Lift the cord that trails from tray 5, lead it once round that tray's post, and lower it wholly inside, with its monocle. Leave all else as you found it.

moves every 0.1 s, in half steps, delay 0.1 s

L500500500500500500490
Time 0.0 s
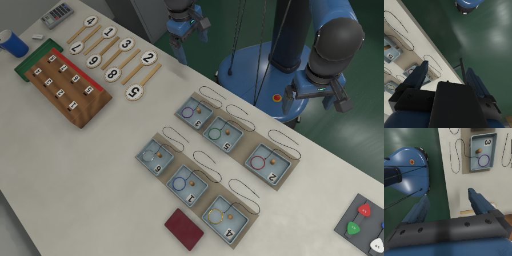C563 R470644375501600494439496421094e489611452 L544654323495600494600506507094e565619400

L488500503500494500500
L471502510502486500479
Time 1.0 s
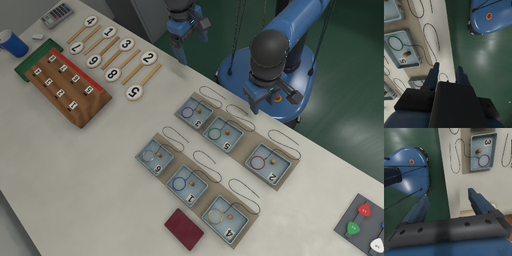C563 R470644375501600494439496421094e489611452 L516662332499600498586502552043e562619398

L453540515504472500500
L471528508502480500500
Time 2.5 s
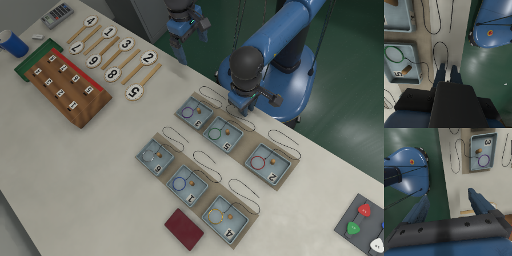C563 R470644375501600494439496421094e489611452 L507673334500600500575500566016e559618395

L500508500500502500500
L500506500
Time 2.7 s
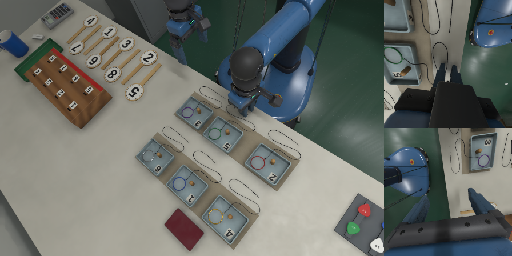C563 R470644375501600494439496421094e489611452 L507674335500600500576500566016e559618396

L500504500
L500506500
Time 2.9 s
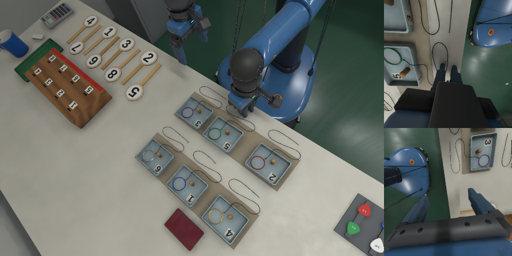C563 R470644375501600494439496421094e489611452 L507674335500600500576500565017e559618395

L500500500
hold
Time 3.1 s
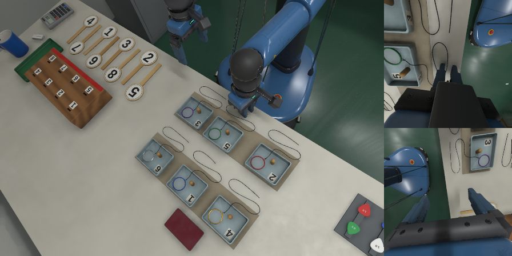C563 R470644375501600494439496421094e489611452 L507674335500600500576500565017e559618395

hold
hold
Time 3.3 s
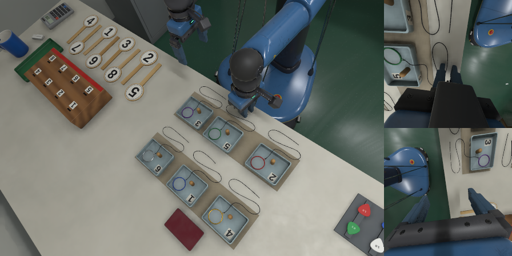C563 R470644375501600494439496421094e489611452 L507674334500600500576500565017e559618395

hold
hold
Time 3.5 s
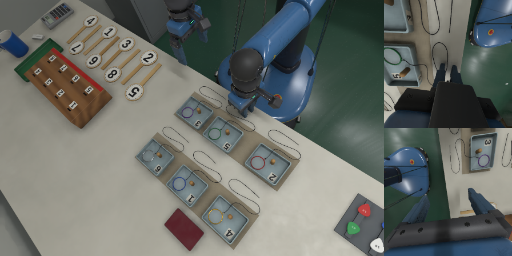C563 R470644375501600494439496421094e489611452 L507674335500600500576500565017e559618395

L500500500500500500484
hold
hold
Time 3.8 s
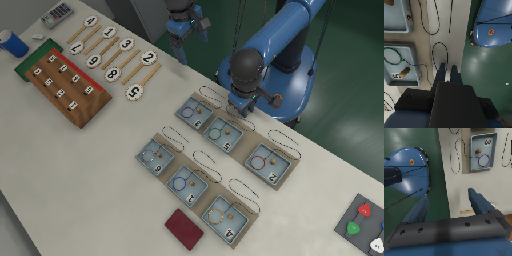C563 R470644375501600494439496421094e489611452 L507674335500600500576500565016e559618395

hold
hold
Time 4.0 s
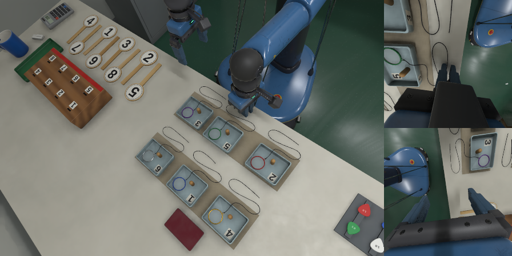C563 R470644375501600494439496421094e489611452 L507674335500600500576500565003e559618395

hold
hold
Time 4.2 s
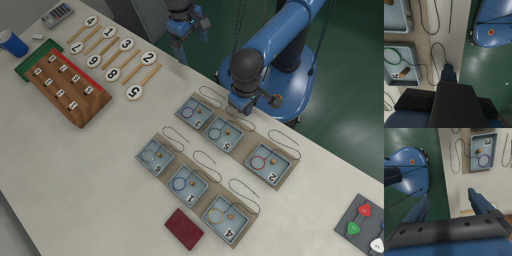C563 R470644375501600494439496421094e489611452 L507674335500600500576500565000e559618395

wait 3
L500494500498496506500
L498486500497492514500
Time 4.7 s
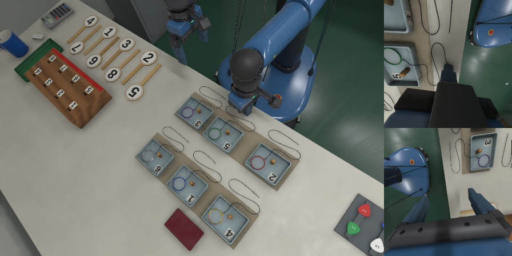C563 R470644375501600494439496421094e489611452 L507674334499600500576501565000e559618395

L496472498495488522500
L496458498492484530500
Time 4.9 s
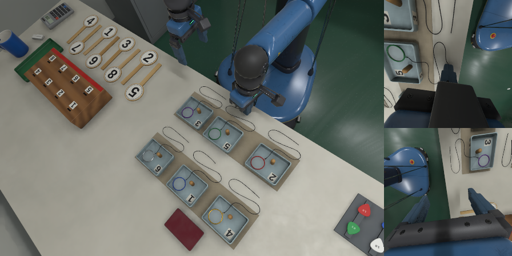C563 R470644375501600494439496421094e489611452 L506672334493600498573507568000e560619397

L494442498494480532500
L490428495496478530500
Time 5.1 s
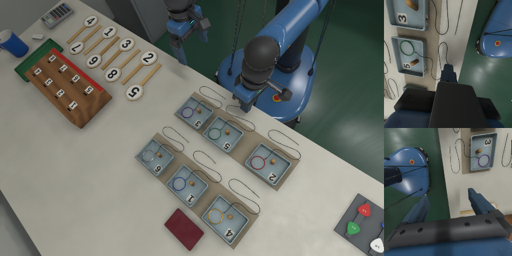C563 R470644375501600494439496421094e489611452 L506667334481598494567517573000e563619400

L484414495500478530500
L482406493502478530500
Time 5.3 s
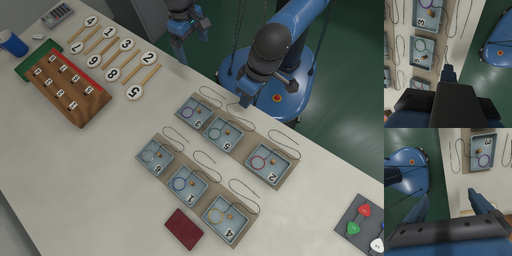C563 R470644375501600494439496421094e489611452 L505658333471595491558525578000e565619403

L481402491502476528500
L478402493504476528500
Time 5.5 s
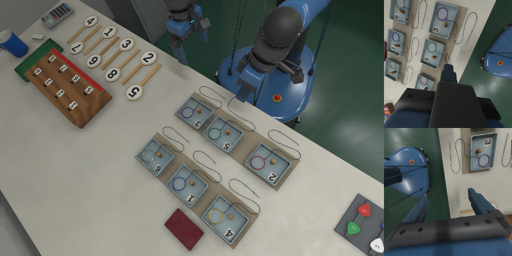C563 R470644375501600494439496421094e489611452 L503647333461591488547531583000e566619404

L477402490506476526500
L473404488506476524500
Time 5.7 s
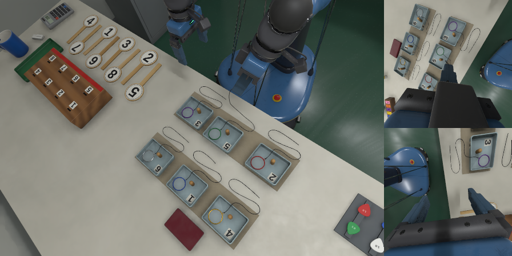C563 R470644375501600494439496421094e489611452 L500636332452587486536534587000e565619403

L467406486508478525500
L463408486510478525500
